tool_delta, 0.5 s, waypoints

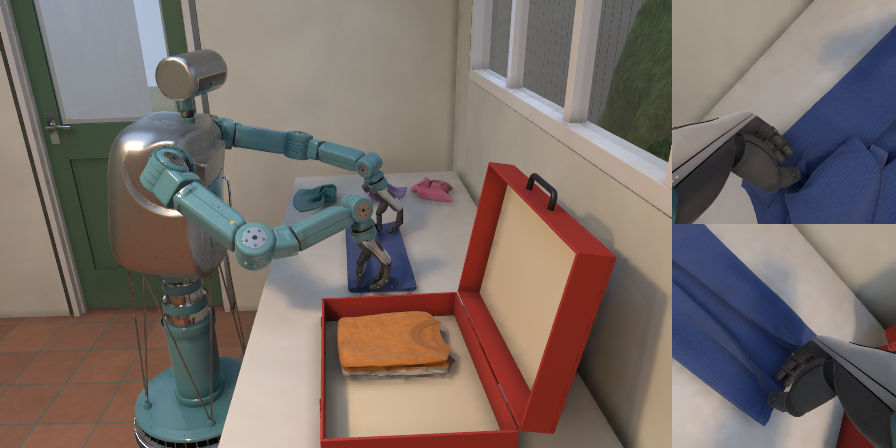R 51 723 1338, -39 92 0, 92 39 -1, 20, tips 15 29 124, 21 64 126, 4 64 125. L 133 719 1695, -26 97 1, -97 -26 1, 19, tips 15 -30 124, 21 -64 126, 4 -64 125. Base. Camera 749, -2 38 92, 100 5 0

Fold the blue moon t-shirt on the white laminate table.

R500513480489501500509t500496500i500505500m500505500 L500492481510501500509t500505500i500496500m500495500 B500500500
